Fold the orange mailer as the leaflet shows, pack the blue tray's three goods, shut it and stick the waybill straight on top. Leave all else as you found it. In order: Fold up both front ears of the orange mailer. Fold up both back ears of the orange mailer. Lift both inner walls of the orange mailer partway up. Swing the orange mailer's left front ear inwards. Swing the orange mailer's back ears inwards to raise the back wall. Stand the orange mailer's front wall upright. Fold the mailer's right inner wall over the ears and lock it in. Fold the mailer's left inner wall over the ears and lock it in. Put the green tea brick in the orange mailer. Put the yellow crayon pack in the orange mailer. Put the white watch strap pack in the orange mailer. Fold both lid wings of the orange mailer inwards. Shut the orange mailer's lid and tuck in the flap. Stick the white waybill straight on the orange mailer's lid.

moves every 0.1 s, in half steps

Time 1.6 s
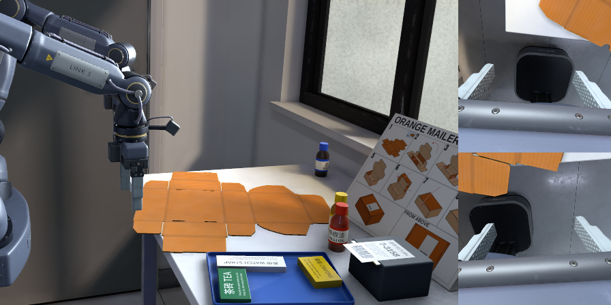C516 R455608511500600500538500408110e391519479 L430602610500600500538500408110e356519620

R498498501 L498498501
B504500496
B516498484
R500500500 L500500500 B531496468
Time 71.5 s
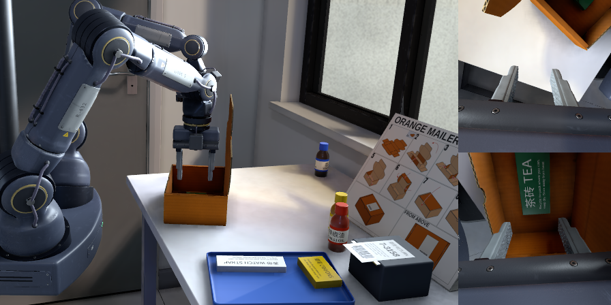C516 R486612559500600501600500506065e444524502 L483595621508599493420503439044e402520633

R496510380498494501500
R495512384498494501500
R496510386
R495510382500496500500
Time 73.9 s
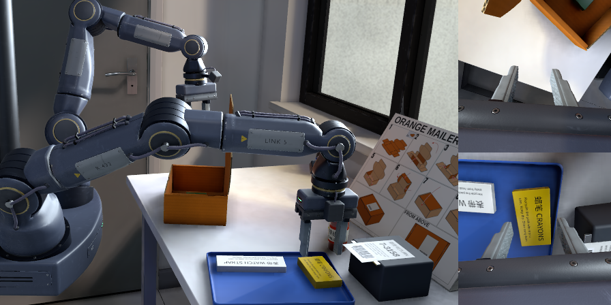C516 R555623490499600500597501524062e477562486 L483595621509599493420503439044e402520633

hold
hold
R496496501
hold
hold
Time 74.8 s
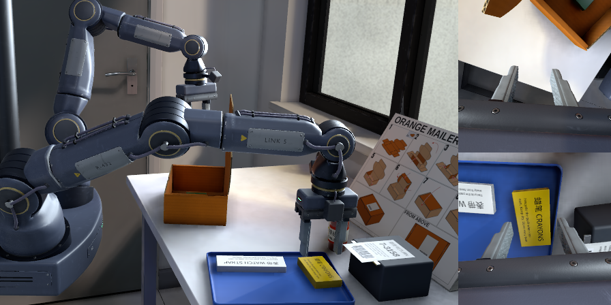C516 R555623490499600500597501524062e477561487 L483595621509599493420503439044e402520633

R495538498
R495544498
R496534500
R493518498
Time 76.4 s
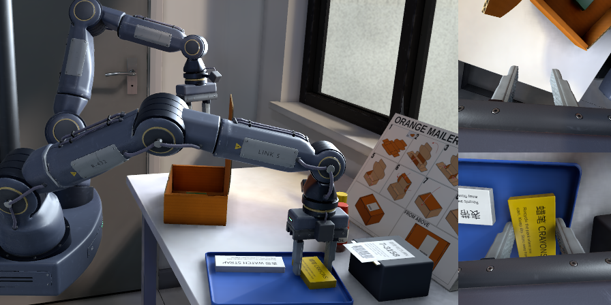C516 R551633489499600500597501524055e475559483 L483595621509599493420503439044e402520633

R498500501499500498497
hold
R498498501
R498486501
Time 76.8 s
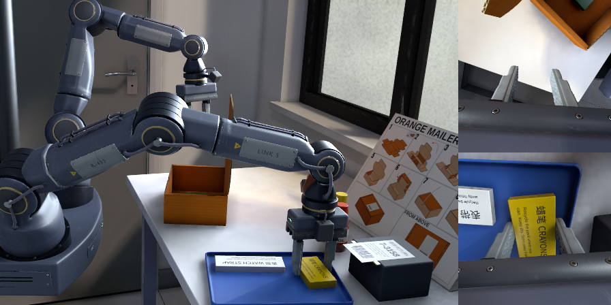C516 R551633489500600500597500524054e474559483 L483595621509599493420503439044e402520633

R497470499
R499448498
R500438500
R498454501
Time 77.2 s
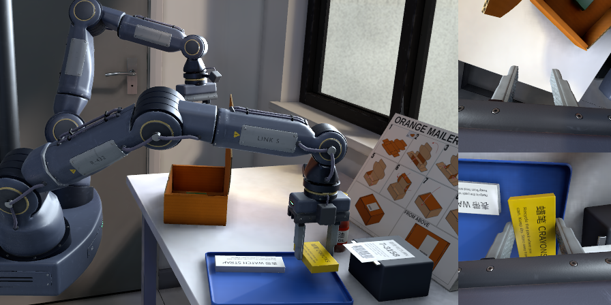C516 R551623489500600500597500524054e473556484 L483595621509599493420503439044e402520633

R496480500
R497496499
hold
hold
R458492513500502500500
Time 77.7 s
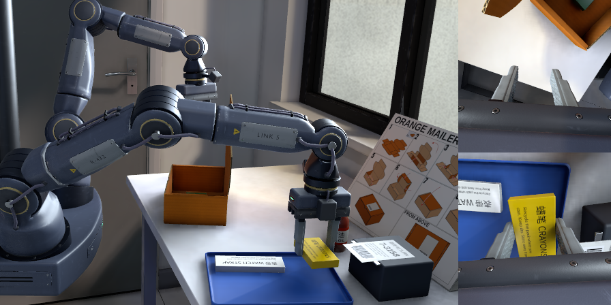C516 R551623489500600500597500524054e473556484 L483595621508599493420503439044e402520633

R417484529500504500500
R392478538500506500500
R394482537
R395484535501504502500
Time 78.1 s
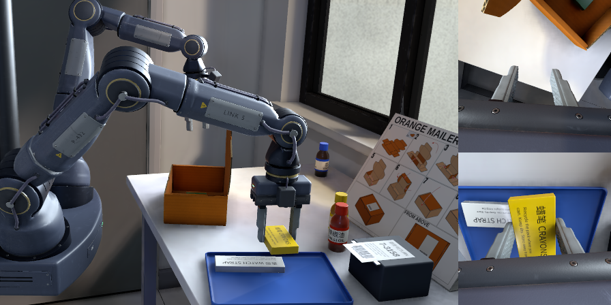C516 R530619497500600500598500521054e459539480 L483595621508599493420503439044e402520633

R397482534502506499500
R398482536
R398482536501504502500
R394482537501504502500
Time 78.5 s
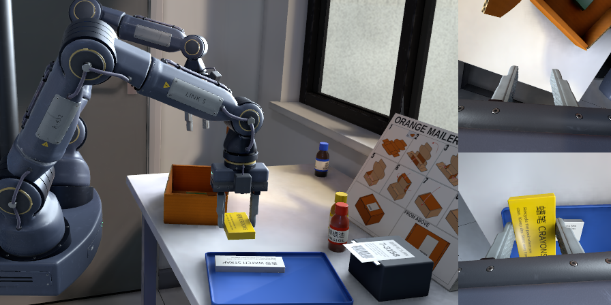C516 R509616504500600500598500517054e443528479 L483595621508599493420503439044e402520633

R394482537501506502500
R396482543
R407482549500504500500
R425486568500506500500
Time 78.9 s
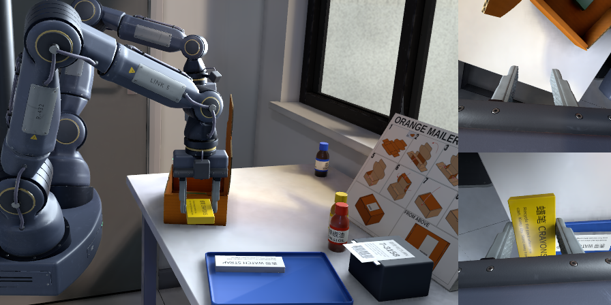C516 R490613513501600500599499514054e429521478 L483595621508599493420503439044e402520633

R447488588501506502500
R474494603501504502500
R493496607501504502500
R501498611500506500500
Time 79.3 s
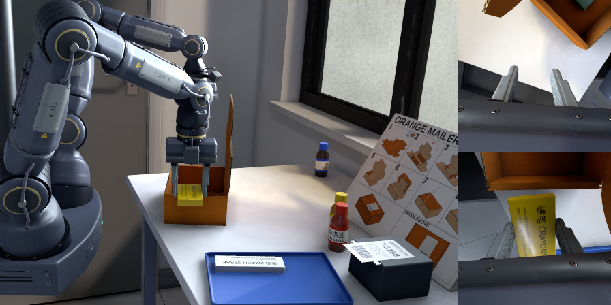C516 R485612534500600500599500510054e432521484 L483595621509599493420503439044e402520633

R501496606500506500500
R500496609500504500500e542510568
R501496611500504500500
R502498608502504499500
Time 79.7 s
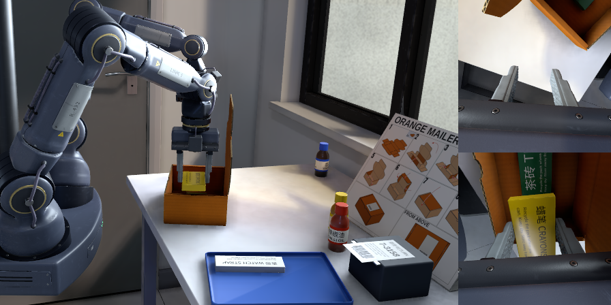C516 R486611557500600500600500507054e441523497 L483595621509599493420503439044e402520633

R500502604502504499500
R500522587502504499500
R499546566
R500568534
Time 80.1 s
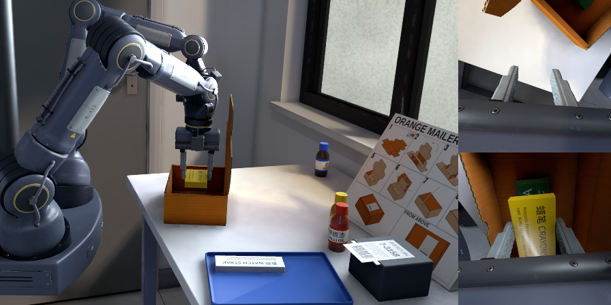C516 R486618574500600500600500504054e448528511 L483595622509599493420503439044e402520633

R500578511
R499562498
R499538496500502500510
R499516496
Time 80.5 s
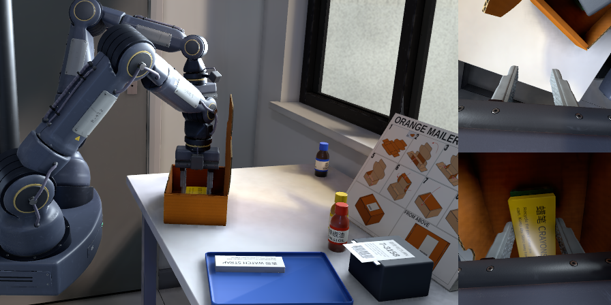C516 R486629574500600500600500504054e452531515 L483595621509599493420503439044e402520633

hold
R497500499
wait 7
R499498498
R499498496
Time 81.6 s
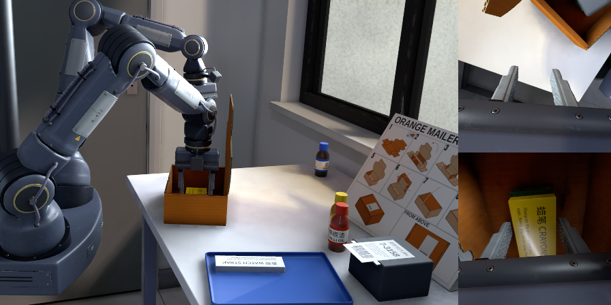C516 R486630574500600500600500504064e452531515 L483595621509599493420503439044e402520633

hold
R499500496
hold
hold
R499454498
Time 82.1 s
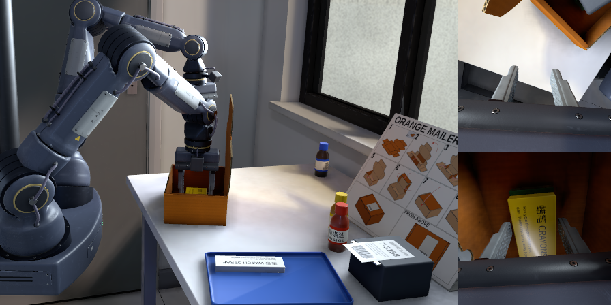C516 R486630574500600500600500504064e452531515 L483595621509599493420503439044e402520633

R498410494
R493400475502510499500
R487422447500524500500
R484450416500538500500
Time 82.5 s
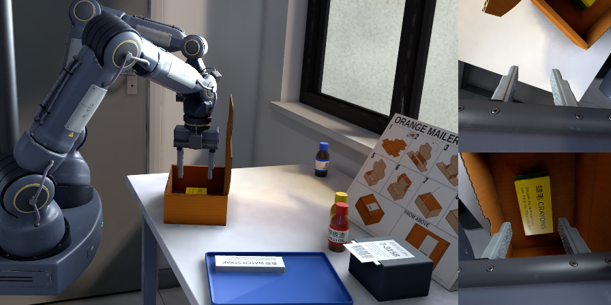C516 R485613569500600501600500496064e445525507 L483595622509599493420503439044e402520633

R481472396500546500497
R478486384500550500500
R478490382498552501500
R487492383498552501500
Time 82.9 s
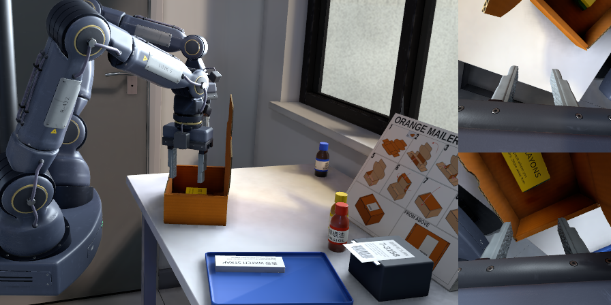C516 R481609547501600501593500463061e433520492 L483595621508599493420503439044e402520633

R501498387500554500500
R526508397500552500500
R549518407498552501500
R569526415498552501500
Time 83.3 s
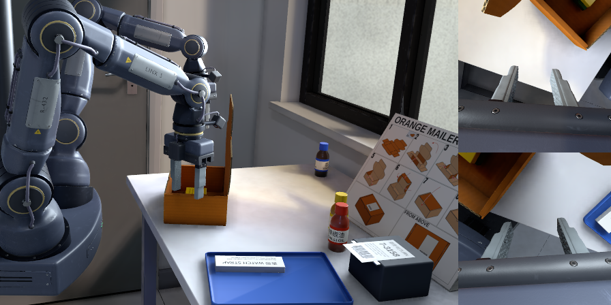C516 R486610525500600501573500431061e427519484 L483595621509599493420503439044e402520633

R576528423500548500500
R578528424500546500500
R579528426500548500497
R577528427499548498500
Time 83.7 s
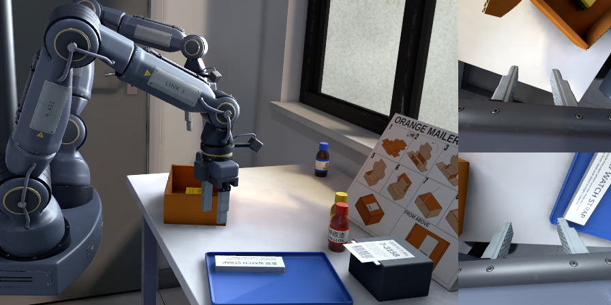C516 R502616510500600501544501410061e436522485 L483595621509599493420503439044e402520633

R575528427499546498500
R578528424499548498500
R572526430500544500500
R547518455499530498500
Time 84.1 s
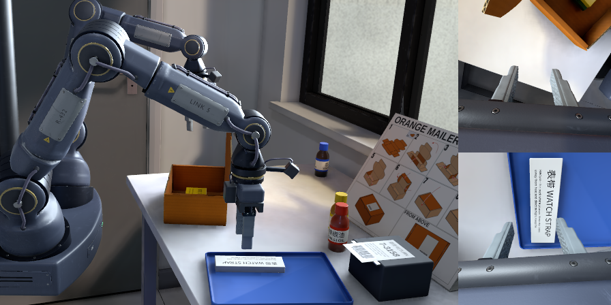C516 R518622495500600500513500401058e448529486 L483595621509599493420503439044e402520633

hold
hold
R496496501
hold
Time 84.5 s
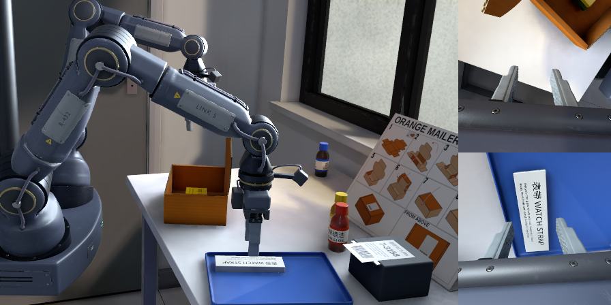C516 R520623492501600500508500400058e449530486 L483595621509599493420503439044e402520633

hold
hold
R499498503
hold
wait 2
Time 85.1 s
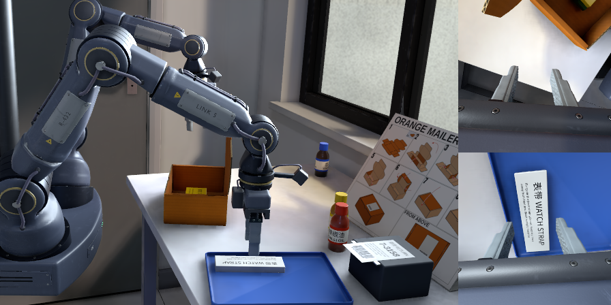C516 R520623493501600500508500400058e449530486 L483595621509599493420503439044e402520633

R498526501500500500497
R496550501
R496556501
R498538501
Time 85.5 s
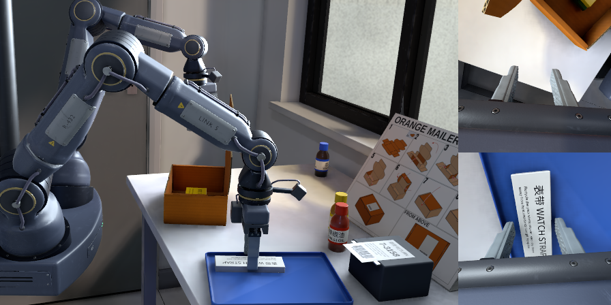C516 R520632493500600500508500400055e452532486 L483595621508599493420503439044e402520633

R498520501
hold
hold
R497498499500500500487
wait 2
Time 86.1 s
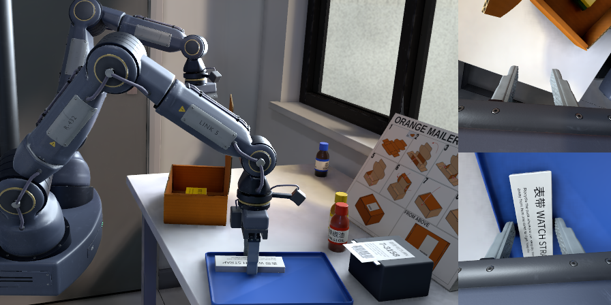C516 R520633493501600500508500400055e454533486 L483595621509599493420503439044e402520633

hold
hold
R498498501500500500497
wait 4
R498496501
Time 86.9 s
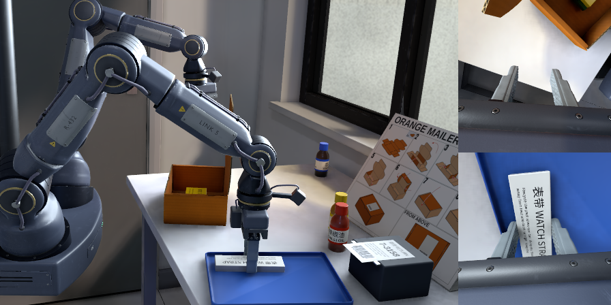C516 R520633493500600500508500400044e454533486 L483595621509599493420503439044e402520633

R498484501
R500468500
R499448498
R497438499
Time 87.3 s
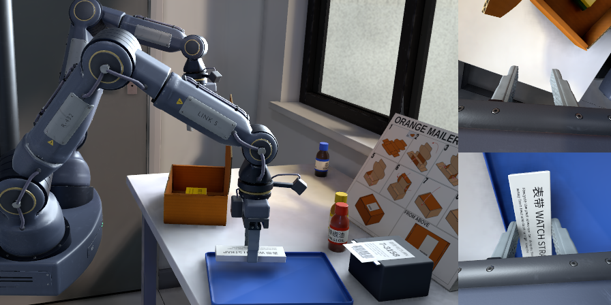C516 R520626493501600500508500400044e451531486 L483595621508599493420503439044e402520633

R498456501
hold
hold
hold
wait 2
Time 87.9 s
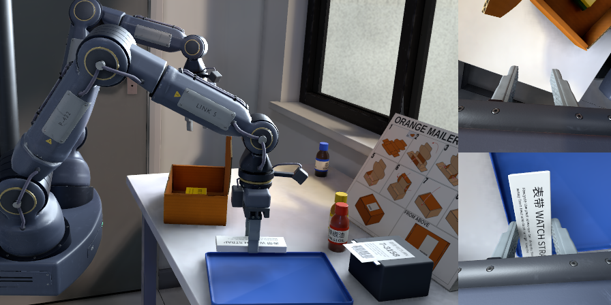C516 R520622493500600500508500400044e449530486 L483595621509599493420503439044e402520633

R467486527500482500500
R437474555500462500500
R420466572500452500500
R420468572500452500500
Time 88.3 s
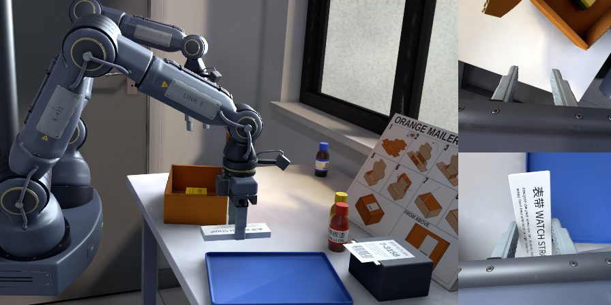C516 R512619500501600500524500403044e441525486 L483595621508599493420503439044e402520633

R423470569500454500500
R421470570500454500500
R421470570501454502500
R424470571501454502500
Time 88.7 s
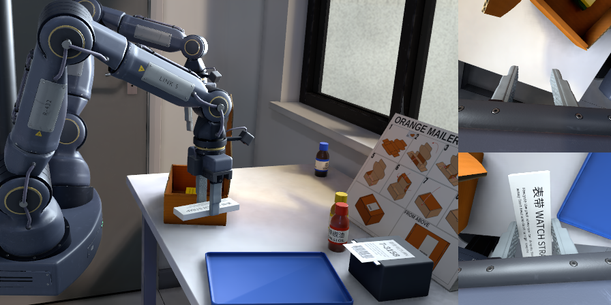C516 R494613517501600500558500419044e431520485 L483595621508599493420503439044e402520633

R425472575501452502500
R431474579500452500500
R452482588500450500500
R472492598500448500500
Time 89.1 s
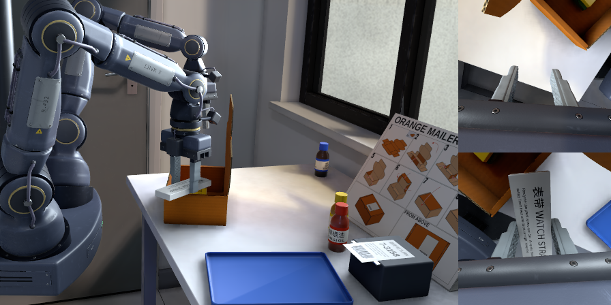C516 R481608534501600500583499444044e427518486 L483595621509599493420503439044e402520633

R497502601501450502500
R510508603501452502500
R519512608500452500500
R519512604502454499500
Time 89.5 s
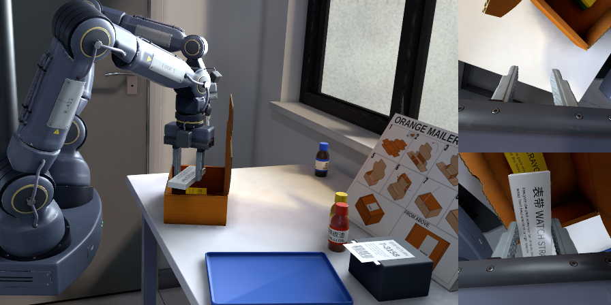C516 R483609555500600500597500476044e438521498 L484595621509599493420503439044e402520633

R517520598502454499500
R515532586502458499500
R510556556502474499500
R504570522502490499500
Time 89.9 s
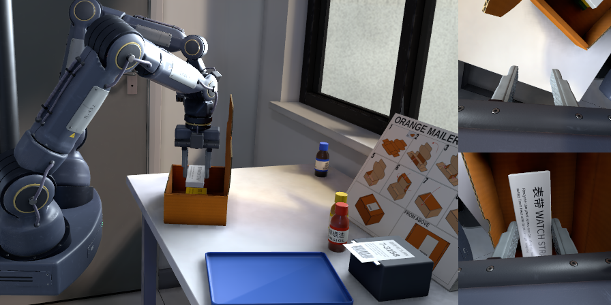C516 R486616573499600500600500504044e448528510 L483595622509599493420503439044e402520633

R500560500
R499538498500500500510
R499514498
hold
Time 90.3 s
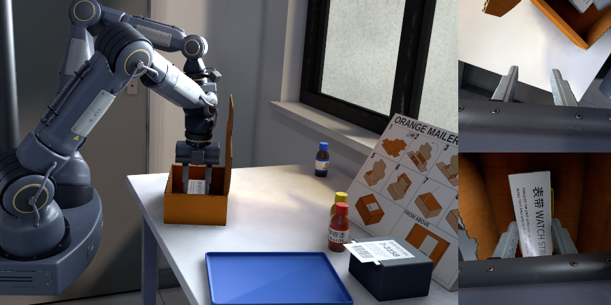C516 R486625573499600500600501505044e451530513 L483595621509599493420503439044e402520633

hold
hold
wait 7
R499500496
hold
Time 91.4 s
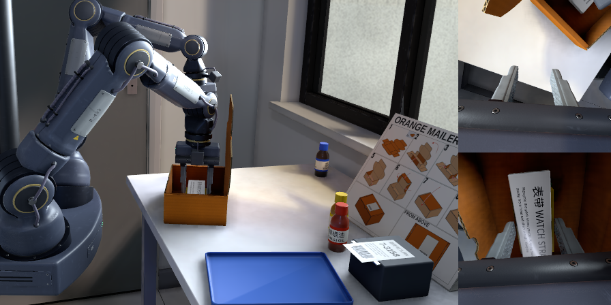C516 R486625573499600500600501504054e451530513 L483595621509599493420503439044e402520633

hold
hold
R497454499 L506482493500506500500
R495412493502502499500 L515468488498512501500
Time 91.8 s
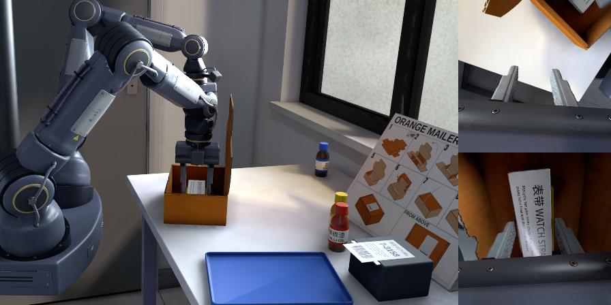C516 R486623573499600500600501504054e450530512 L484594621508599493420503441044e402520633

R490398472504506499500 L518460485496516501500
R481412443504512500497 L518460485497516503500
R475422422505516502500 L520458484497516503500
R475430415505518502500 L520460484497516503500
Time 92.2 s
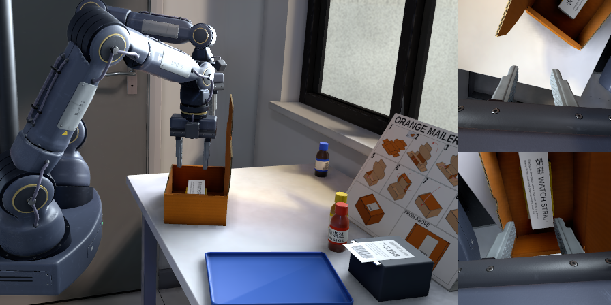C516 R483604563500600503600500497054e440522500 L488586618505599490413500450044e407521634

R487432413507518502500 L520460486495516504500
R505434417507518502500 L520464486497516503500
R526436422508518504496 L524474485498520501500
R542436429508518504494 L527486486497524499500
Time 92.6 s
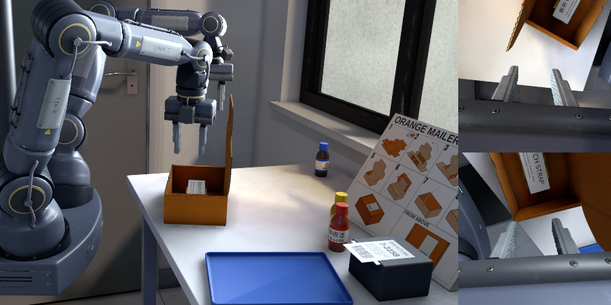C516 R484590546499600509599502484047e429519487 L493579616502599487408497461044e414523634

R550440434505518502500 L528494490497526499500
R554444437504516500500 L526496490499526498500
R559458452504500500500 L528500490501526497500
R564474472504482499500 L529506491501526497500
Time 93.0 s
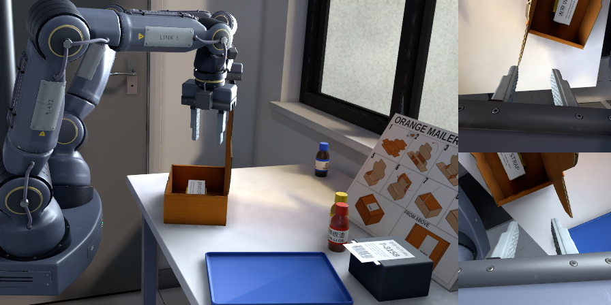C516 R494580535499599513597504475045e430520484 L498578614500599486403497477044e421525634

R570500498503462497500 L531512493499526498500
R565516514502452495500 L530512493499524498500
R540516515500464496500 L517506494499516498500
R513506506
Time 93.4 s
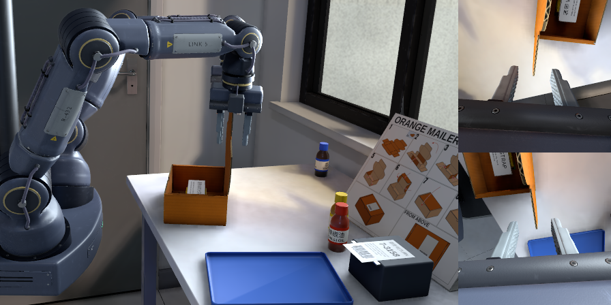C516 R508580535497599515600503501045e441524488 L505580612499599486400498495044e428528634

R497498499499498498500
hold
R498502501500500500485 L500504500500500500486
R497518503501500497500 L499520498499500498500
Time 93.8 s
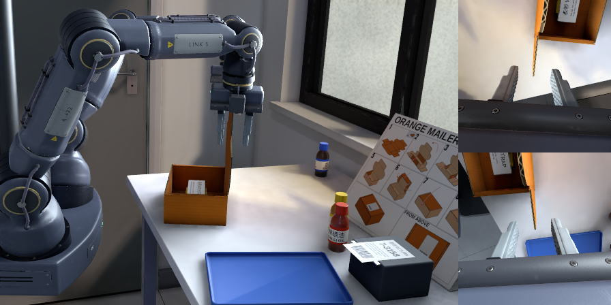C516 R508581535497599514600502504045e441524488 L505581612499599486400499496044e428528634

R496536506500500496471 L498536494501502497472
R495546504 L497544493
R498544505500502500462 L499544492499500498474
R497528503 L499528496
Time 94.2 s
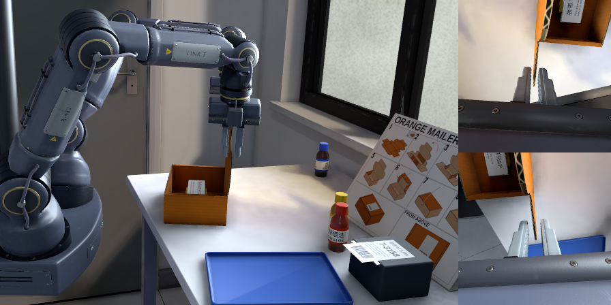C516 R508589536499599514600500504009e441524487 L505589611500599486400500496003e428528635

R496510501500500500500 L497510499500500500500
hold
R498504501500504500500 L497510499500496500500
R490504502500526500500 L490510497500474500500
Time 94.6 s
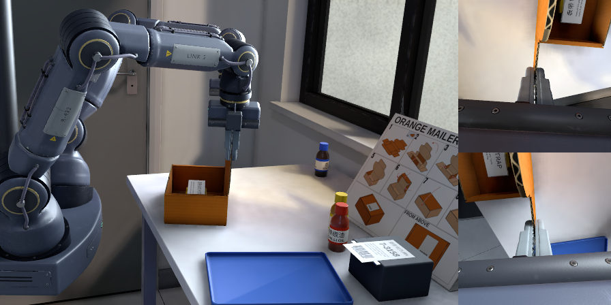C516 R507590536499599514600500503002e441524487 L505589611501599486400500496002e427528635

R480504503500548500500 L481510494500450500500
R474504505499562498500 L474510493501438497500
R471504509501566497500 L472510489501434497500
R472504510501566497500 L474512486499434498500
